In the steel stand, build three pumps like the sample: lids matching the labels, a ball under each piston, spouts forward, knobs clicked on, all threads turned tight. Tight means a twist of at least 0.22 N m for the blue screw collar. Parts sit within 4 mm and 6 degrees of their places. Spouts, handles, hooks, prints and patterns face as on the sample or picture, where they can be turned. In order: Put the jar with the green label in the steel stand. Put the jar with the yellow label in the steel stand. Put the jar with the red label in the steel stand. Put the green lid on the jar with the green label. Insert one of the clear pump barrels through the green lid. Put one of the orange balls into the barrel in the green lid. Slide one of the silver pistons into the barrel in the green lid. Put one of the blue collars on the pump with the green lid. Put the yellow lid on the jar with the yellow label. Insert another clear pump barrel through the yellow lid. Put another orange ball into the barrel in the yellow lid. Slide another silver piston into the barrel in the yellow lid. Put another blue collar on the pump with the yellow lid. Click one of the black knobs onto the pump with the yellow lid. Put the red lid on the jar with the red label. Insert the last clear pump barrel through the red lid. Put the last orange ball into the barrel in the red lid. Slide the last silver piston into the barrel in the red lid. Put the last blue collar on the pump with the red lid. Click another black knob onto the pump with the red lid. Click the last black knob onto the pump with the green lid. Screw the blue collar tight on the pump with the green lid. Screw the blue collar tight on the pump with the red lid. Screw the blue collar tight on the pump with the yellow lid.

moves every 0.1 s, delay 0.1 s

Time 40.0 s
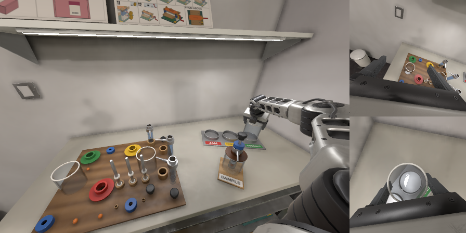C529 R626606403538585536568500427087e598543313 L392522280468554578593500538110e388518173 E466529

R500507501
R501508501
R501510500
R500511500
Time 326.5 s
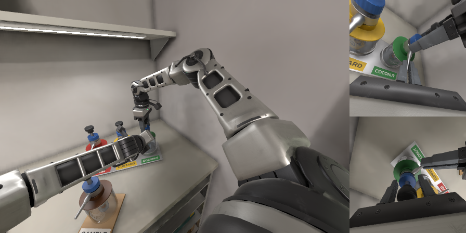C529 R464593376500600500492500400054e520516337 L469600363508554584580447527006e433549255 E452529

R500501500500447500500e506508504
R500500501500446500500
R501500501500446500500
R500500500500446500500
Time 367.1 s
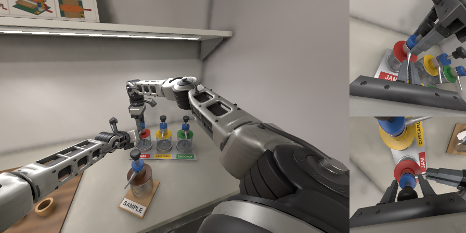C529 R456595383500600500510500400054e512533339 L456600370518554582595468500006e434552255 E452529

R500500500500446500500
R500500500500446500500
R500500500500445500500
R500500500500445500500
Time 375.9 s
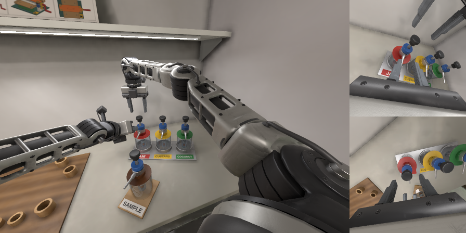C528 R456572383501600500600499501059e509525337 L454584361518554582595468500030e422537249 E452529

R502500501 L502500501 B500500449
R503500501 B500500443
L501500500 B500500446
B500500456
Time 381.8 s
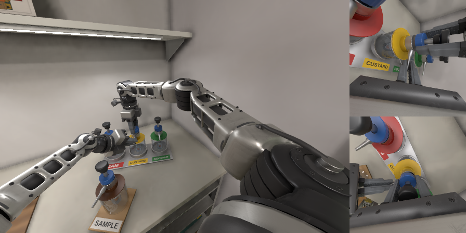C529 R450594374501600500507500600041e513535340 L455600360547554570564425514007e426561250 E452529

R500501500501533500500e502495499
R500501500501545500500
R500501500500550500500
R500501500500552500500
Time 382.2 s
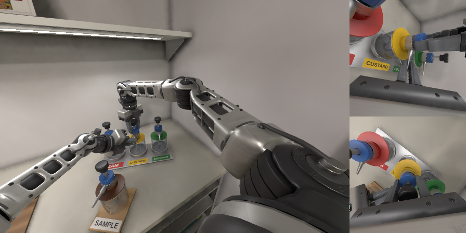C528 R450594374500600500557500582041e513534340 L455600360547554570564425514007e426561250 E452529

R500501500501552500500
R500501500500552500500
R500501500500552500500
R500501500500552500500
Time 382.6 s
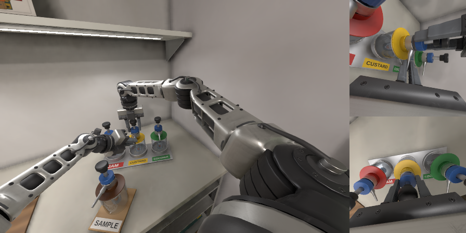C528 R450594374500600500598500518041e513533340 L455600360547554570564425514007e426561250 E452529

R500501500500552500500
R500501500500552500500
R500501500500552500500e498494499
R500501500500552500500
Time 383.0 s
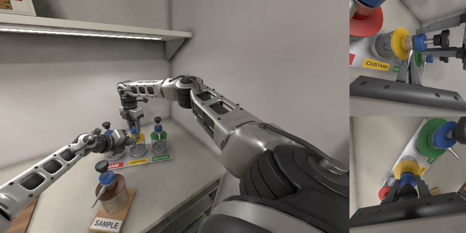C528 R450594374500600500588500452041e513533339 L455600360547554570564425514007e426561250 E452529

R500501500500552500500
R500501500500552500500
R500501500500552500500
R500501500500548500500
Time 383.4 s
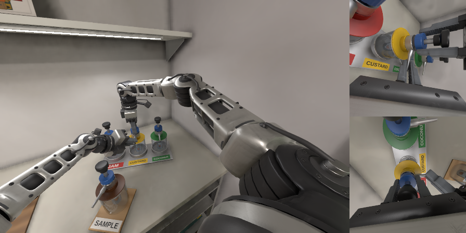C528 R450594374500600500529500404041e513531339 L455600360547554570564425514007e426561250 E452529

R500501500500530500500
R500501500500511500500
hold
hold
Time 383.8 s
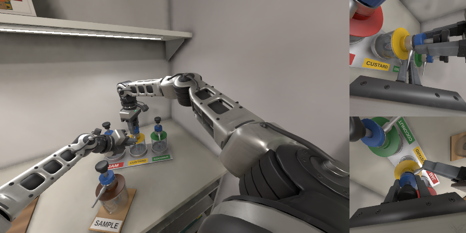C528 R450594374500600500483500401041e512531339 L455600360547554570564425514007e426561250 E452529

R500501500500500500513
hold
hold
hold
R500500501500496500500
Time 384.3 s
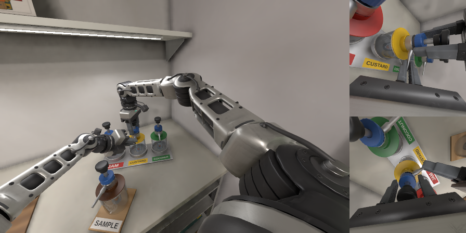C529 R450595373500600500483500401054e513531339 L455600360547554570565425514007e426561250 E452529

R500500501500477500500
R499500500500457500500
R500500500500447500500
R500500500500445500500
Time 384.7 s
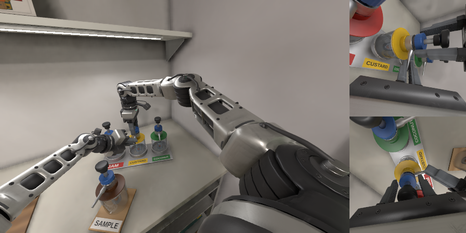C529 R450594374500600500516500401054e513531339 L455600360547554570564425514007e426561250 E452529

R500500500500445500500
R500500500500445500500
R500500500500445500500
R500500500500445500500
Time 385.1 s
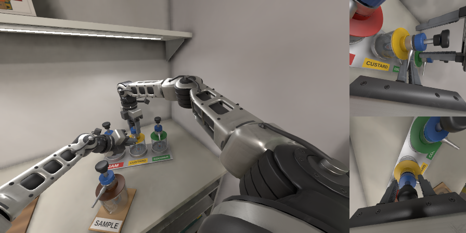C529 R450594374500600500583500445054e513533339 L455600360547554570564425514007e426561250 E452529

R500500500500445500500
R500501500500445500500
R500500500500445500500
R500500501500446500500e500498499
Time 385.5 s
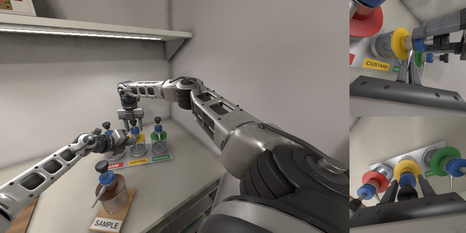C529 R450595374500600500597500524054e513534340 L455600360547554570564425514007e426561250 E452529

R500500501500446500500
R499500500500445500500
R499500500500445500500
R500500500500445500500
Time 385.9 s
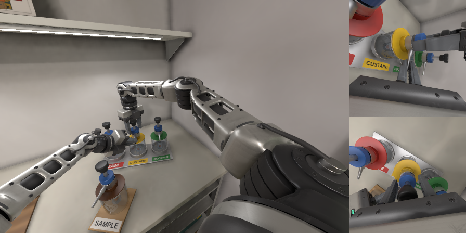C529 R450594374500600500549500587054e513534340 L455600360547554570564425514007e426561250 E452529

R500500500500445500500
R500500500500445500500
R500501500500445500500
R500501500500445500500
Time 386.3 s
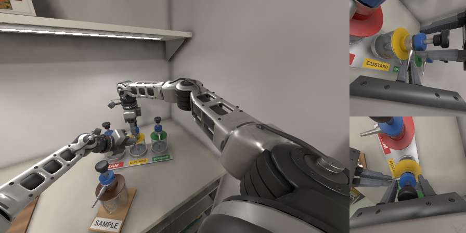C529 R450594374500600500469500595054e513535340 L455600360547554570564425514007e426561250 E452529

R500500500500445500500
R500500500500446500500
R500500500500446500500
R500500500500445500500
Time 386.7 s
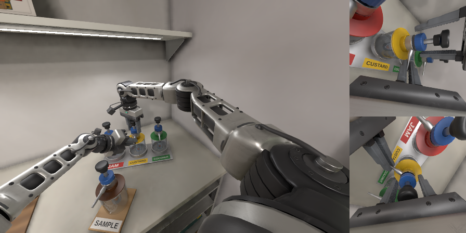C529 R450594374500600500410500543054e513536340 L455600360547554570564425514007e426561250 E452529

R500500500500445500500
R500500500500445500500e500498500
R500500500500445500500
R500500501500449500500
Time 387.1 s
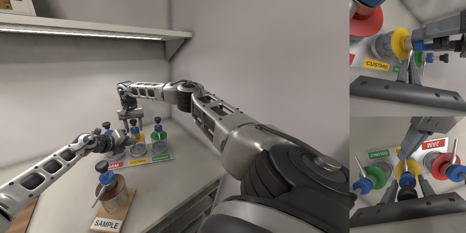C529 R450594374500600500404500473054e514537340 L455600360547554570564425514007e426561250 E452529

R500501501500468499500
R500500500500488500500
hold
R500500500500501500460
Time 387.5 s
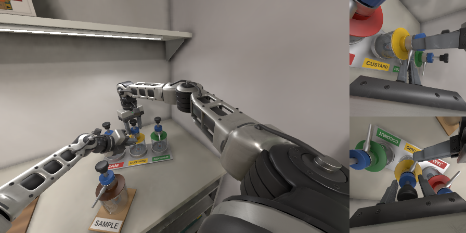C529 R450595374500600500436500423054e514537340 L455600360547554570564425514007e426561250 E452529

R500500500500501500460
R500500500500500500460
R500500500500500500490
R500500500500504500490
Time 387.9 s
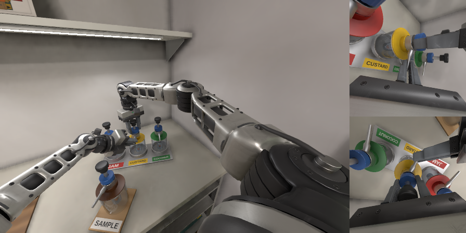C529 R450595374500600500436500423041e514537340 L455600360547554570565425514007e426561250 E452529

R500500500500523500490
R500501500500543500500
R500501500500553500500
R500501500500555500500
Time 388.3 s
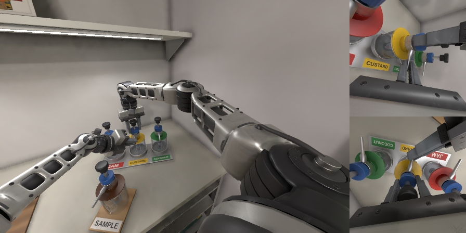C529 R450595374500600500414500448041e514537340 L455600360547554570565425514007e426561250 E452529

R500501500500555500500
R500501500500555500500
R500501500500555500500e500495499
R500501500500555500500
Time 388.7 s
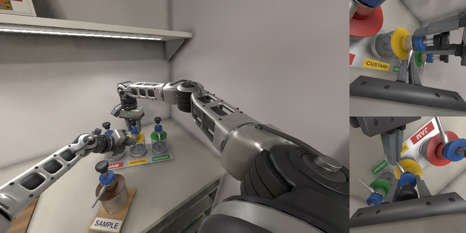C528 R450595374500600500404500528041e514537340 L455600360547554570565425514007e426561250 E452529

R500501500500555500500
R500501500500555500500
R500501500500555500500
R500501500500555500500
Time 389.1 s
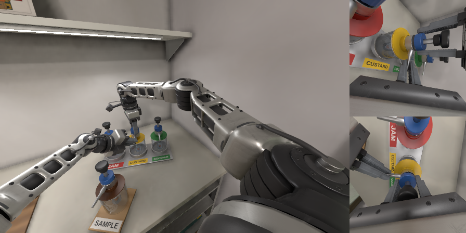C529 R450595374500600500455500589041e513535340 L455600360547554570565425514007e426561250 E452529

R500501500500555500500
R500501500500554500500
R500501500500554500500
R500501500500555500500
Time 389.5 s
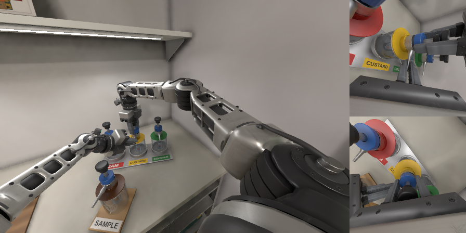C529 R450595374500600500534500594041e513535340 L455600360547554570565425514007e426561250 E452529

R500501500500555500500
R500501500500555500500e500495499
R500501500500555500500
R500501500500555500500
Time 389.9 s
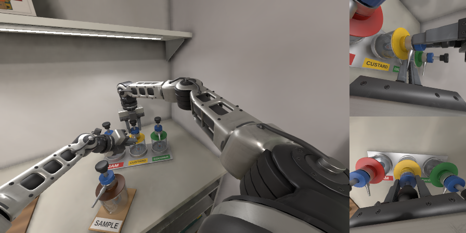C528 R450595374500600500592500539041e513534340 L455600360547554570565425514007e426561250 E452529

R500501500500555500500
R500501500500555500500
R500501500500555500500
R500501500500555500500
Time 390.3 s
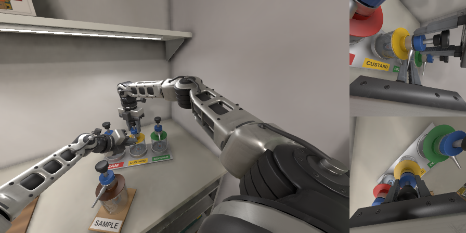C529 R450595374500600500591500459041e513533339 L455600360547554570565425514007e426561250 E452529

R500501500500555500500
R500501500500555500500
R500501500500555500500
R500501500500551500500
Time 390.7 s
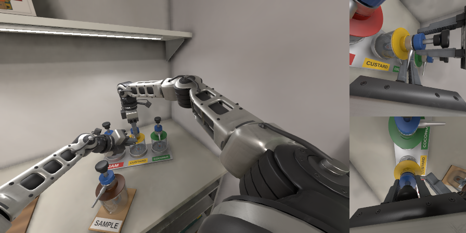C528 R450595374500600500532500405041e513532339 L455600360547554570565425514007e426561250 E452529

R500501500500532500500
R500501500500512500500
hold
hold
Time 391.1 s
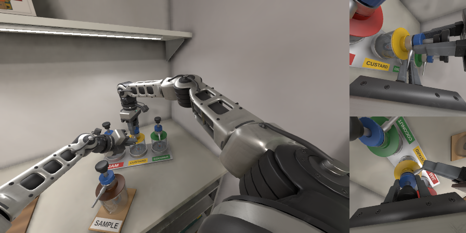C528 R450595374500600500483500401041e513532339 L455600360547554570565425514007e426561250 E452529

R500501500500500500513
hold
hold
R500500501
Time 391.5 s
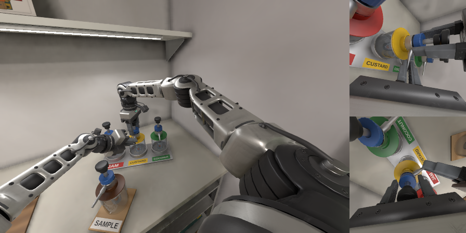C529 R450595373500600500483500402054e513532339 L455600360547554570564425514007e426561250 E452529

R500499501500496500500
R500499500500477500500
R500500500500456500500e499499500
R500500500500447500500
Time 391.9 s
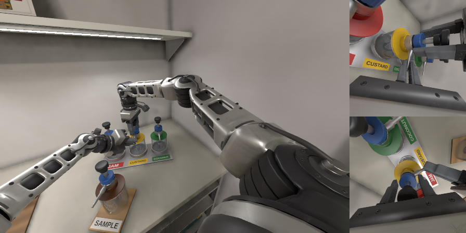C529 R450595374500600500497500400054e513532339 L455600360547554570565425514007e426561250 E452529

R499500500500446500500
R500501500500445500500
R500500501500445500500
R500500501500445500500
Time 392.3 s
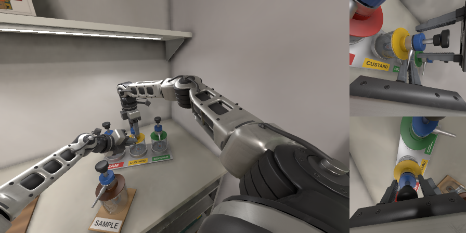C529 R450595373500600500570500429054e513533339 L455600360547554570564425514007e426561250 E452529

R500500500500445500500
R500500500500445500500
R500500500500445500500
R500500500500445500500
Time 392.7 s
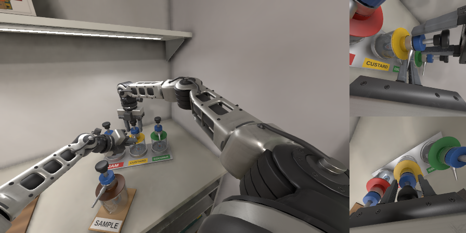C529 R450595374500600500600500503054e513534339 L455600360547554570565425514007e426561250 E452529

R500500500500445500500
R500500500500445500500
R500500500500445500500e500499500
R500500500500445500500
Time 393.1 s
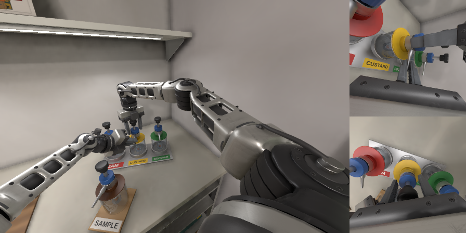C529 R450595374500600500566500575054e513535340 L455600360547554570564425514007e426561250 E452529

R500500500500445501500
R500501500500445500500
R500501501500445500500
R499500500500446500500
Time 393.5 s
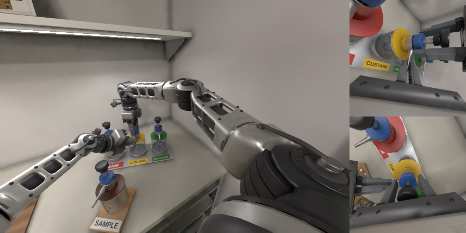C529 R450595374500600500500500600054e514535340 L455600360547554570564425514007e426561250 E452529

R500500500500446500500
R501500500500445500500
R500500500500449500500
R500500500500468500500
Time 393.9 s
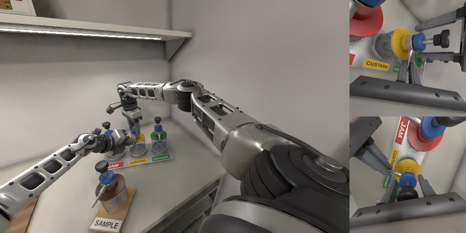C529 R450595374500600500420500560054e514536340 L455600360547554570564425514007e426561250 E452529

R500500500500488500500
hold
R500500500500500500460
R500500501500500500460
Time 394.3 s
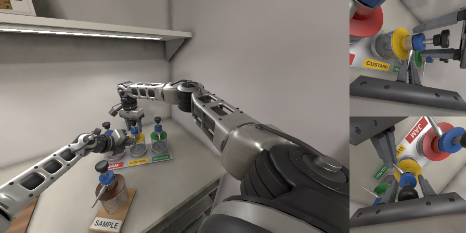C529 R450595374500600500406500535054e514537340 L455600360547554570564425514007e426561250 E452529

R500500501500500500460
R500500500500501499490
R500500500500504500490
R500501500500520500490
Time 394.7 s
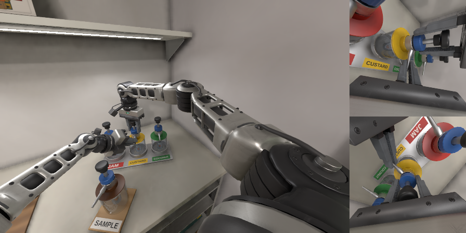C529 R450595374500600500406500535041e514537340 L455600360547554570564425514007e426561250 E452529

R500501500500539500500e500495499
R500501500500548500500
R500501500500549500500
R500501500500549500500
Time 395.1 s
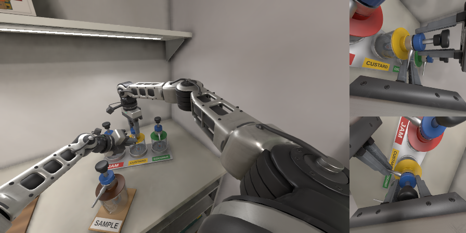C528 R450595374500600500433500575041e514535340 L455600360547554570564425514007e426561250 E452529

R500501500500549500500
R500501500500549500500
R500501500500549500500
R500501500500549500500
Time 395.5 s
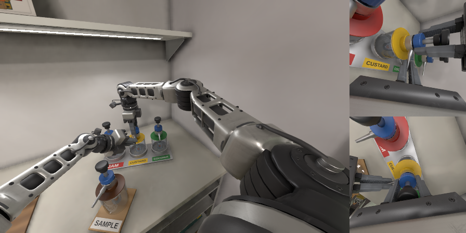C529 R450595374500600500500500600041e513535340 L455600360547554570564425514007e426561250 E452529

R500501500500549500500
R500501500500549500500
R500501500500549500500
R500501500500549500500
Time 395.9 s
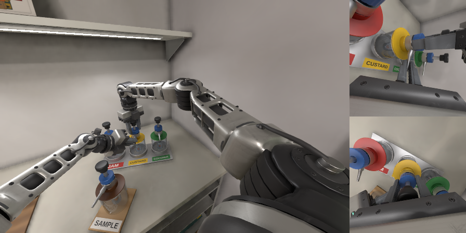C529 R450595374500600500567500574041e513535340 L455600360547554570564425514007e426561250 E452529

R500501500500546500500
R500501500500529500500
hold
R500501500500502500500
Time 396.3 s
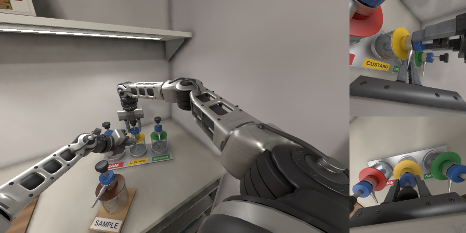C529 R450595374500600500597500524041e513535340 L455600360547554570565425514007e426561250 E452529

hold
R500501500500502500500
R500501500500510500500e501496499
R500501500500517500500
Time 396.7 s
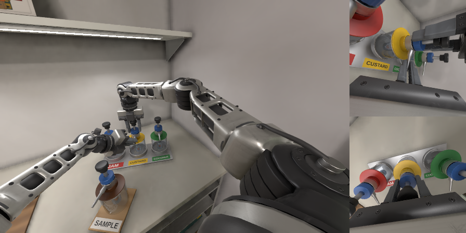C529 R450595374500600500598500518041e513535340 L455600360547554570565425514007e426561250 E452529

R500501500500513500500
hold
hold
hold
R500501501500510500500
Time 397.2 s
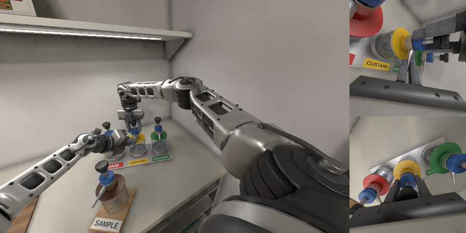C528 R450595374500600500600500505041e513534339 L455600360547554570565425514007e426561250 E452529

R500501501500518500500
R500501501500516500500
hold
hold
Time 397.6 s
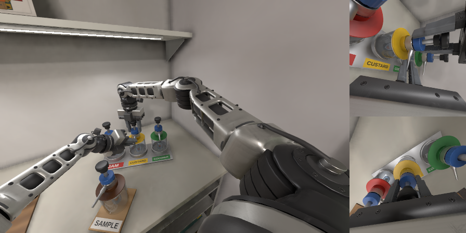C528 R450595374500600500599500490042e513534339 L454600360548554570565425514007e426561250 E452529

R499500500500500500500 L501500501500497500500
R499500499500498500500 L500500500500496500500
L500500500
R499500500500500500500
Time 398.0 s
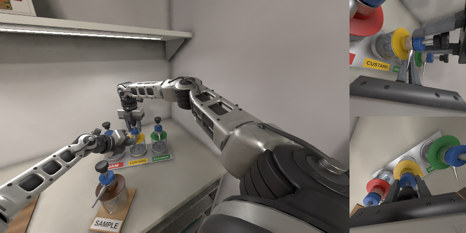C529 R450595373501600500600499491042e513534339 L455600359546554571565425515007e425561249 E452529

hold
hold
R500500500500501500517 L500500500500499500523
hold
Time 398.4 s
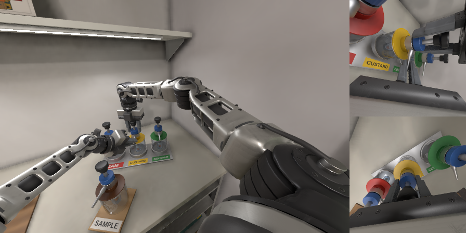C529 R450595373501600500600499491042e512534339 L454600359545554571564425515007e425561249 E452529

hold
hold
hold
hold
R500489500 L494493492
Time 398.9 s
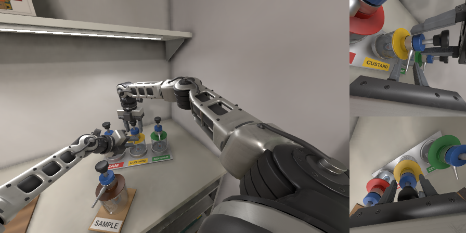C529 R450595373501600500600499491059e512534339 L455600359545554571564425516030e424561249 E452529

R500476500 L488486483
R500464499 L481478472
R500459499 L478473464
R503463497 L476470461
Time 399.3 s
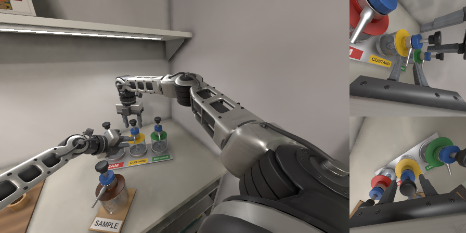C529 R450589373501600500600499490059e513530339 L451596354545554572564425516030e414557242 E452529

R506469492500500500521 L476469461
R514471483 L477469461
R522469474 L478469461
R527469469 L478469461
